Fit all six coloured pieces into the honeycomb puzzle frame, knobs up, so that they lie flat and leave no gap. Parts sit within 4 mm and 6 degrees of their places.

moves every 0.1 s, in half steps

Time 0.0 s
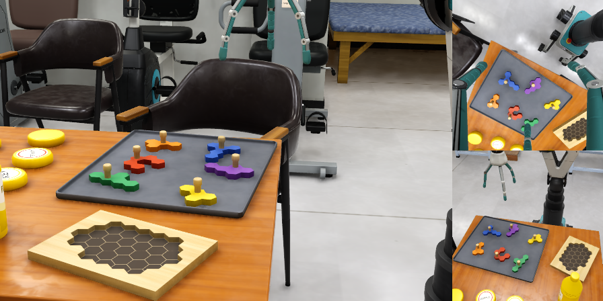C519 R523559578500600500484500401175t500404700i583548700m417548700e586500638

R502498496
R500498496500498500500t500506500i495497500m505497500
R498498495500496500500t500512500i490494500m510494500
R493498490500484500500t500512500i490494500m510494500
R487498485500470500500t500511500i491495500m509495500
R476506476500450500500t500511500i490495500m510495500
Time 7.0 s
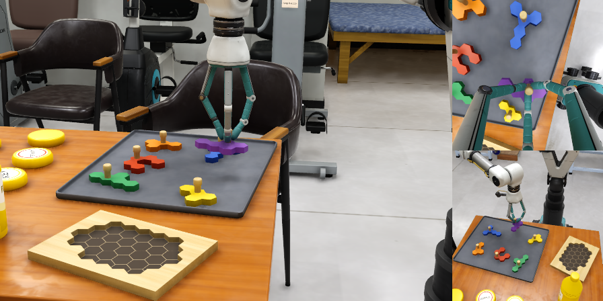C519 R502597557500600501589500455008t500492699i511507700m492505699e555508627

R432472404500428500500
R427484400500424500500
R428494398499422502500
R426496397499422502500i488490495m511495496
R426498397499422502500e423506414
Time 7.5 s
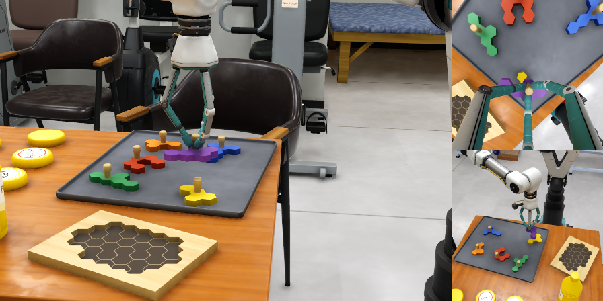C519 R486594535500600501600500510008t500491699i511507700m492506699e535507610

R426496397499422502500
R426498397499422502500
R428498398499422502500
R428498398499422502500
R428496398501422503500
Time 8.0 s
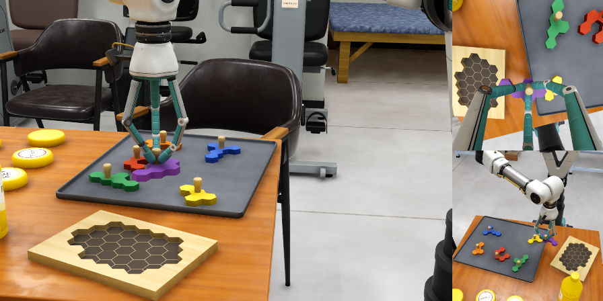C519 R470595514500600500578500563008t500491699i511507700m493506699e520509588

R428496398501422503500
R426496397501422503500
R427498400499422502500
R427498400499422502500i486490494m512493495
R430500403499426502500i486491494m511494495
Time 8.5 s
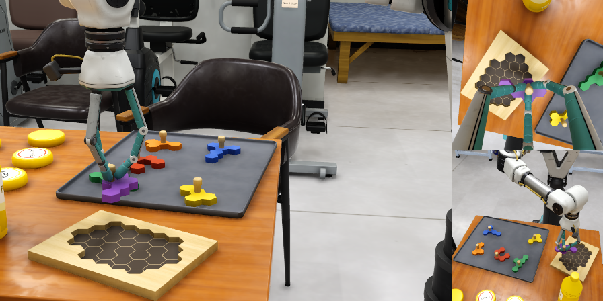C519 R455594494500600500536500593008t500491699i511507700m493506699e512514563

R437506409501430503500t500510497i485490494m512493495
R449516425501444503500t500511496i483489493m514492494
R462530445501458503500t501512496
R478544468499474502500
R488550483t501508497i488492495m509495496
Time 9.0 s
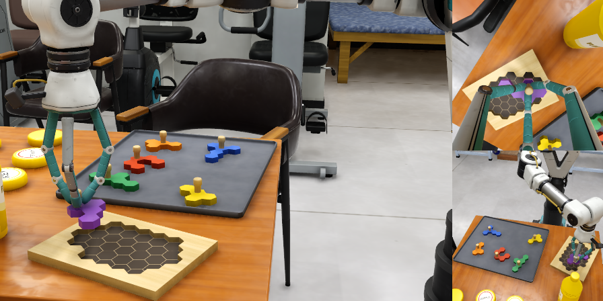C519 R444600479500600500496500600008t500492699i511507700m493505699e510520540

R496550494
R501542498i487491494
R503528499
R502516501
hold
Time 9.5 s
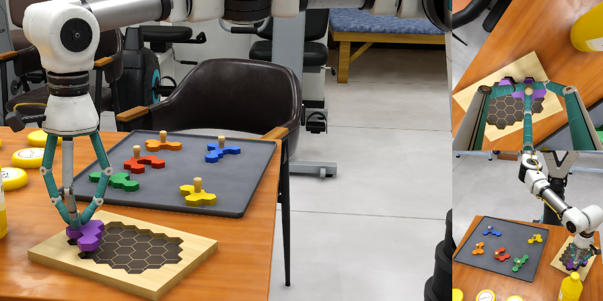C519 R444608478499600500495500600008t500491699i511507699m492505699e510525538

hold
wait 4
R503500499
R503502499500502500500
R502506501500504500500
R502510501500506500500
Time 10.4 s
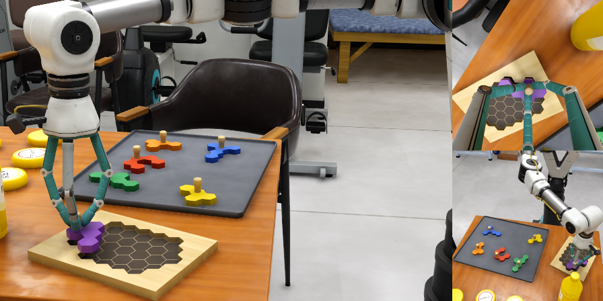C519 R444609478499600500496500600008t500491699i511507699m492505699e510525539

R502512501
R503512499
R503512499
R504512497
R503510499
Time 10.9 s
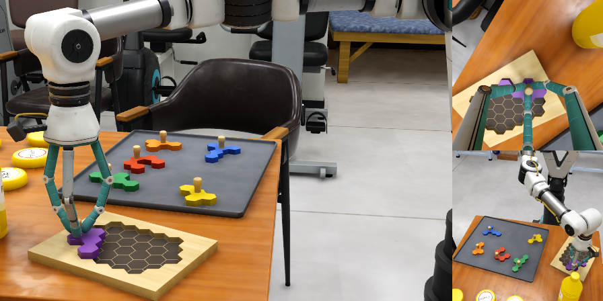C519 R444612479499600500498500600008t500491699i511507699m492505699e510527539

R503508499
hold
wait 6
R503498499
hold
hold
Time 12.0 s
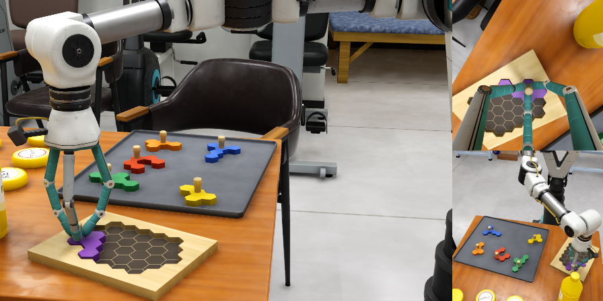C519 R444613479499600500498500600008t500491699i511507699m492505699e510528539

Rt500505498i493495497m505497498
Rt500501500i499499500m501500500
Rt500499500i501500500m499500500
Rt500498500i501501500m499501500
Rt500498500i502501500m498501500
Rt500498500i502501500m498501500
Rt500492500i506503500m493504500
Rt500491500m492504500
hold
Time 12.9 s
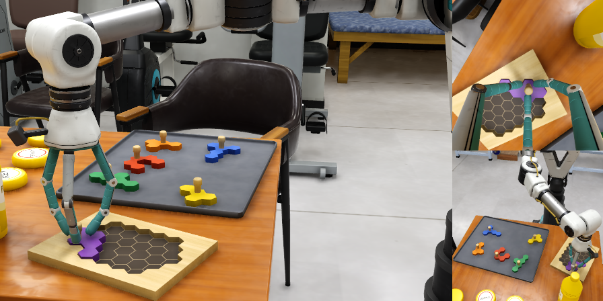C519 R444613479499600500498500600027t500480700i518511700m484510699e510528539

hold
R503496499
R503492499
R503478499
R503456499
R504438506502502501500
